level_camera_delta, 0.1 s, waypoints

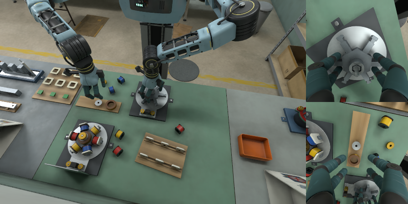R -238 532 389, 0 100 0, 0 0 100, 48, tips 19 -32 131, 19 32 131, -19 32 131, -19 -32 131. L -3 604 429, 0 100 -1, 64 0 77, 73, tips 19 45 131, 19 -45 131, -19 -45 131, -19 44 131. Base. Camera 647, 0 85 53, 100 0 0

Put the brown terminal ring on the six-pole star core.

R517519494500500500501t500500500i500500500m500500500r500500500 L502470500501499500501t500500500i500499500m500499500r500501500 B500500500
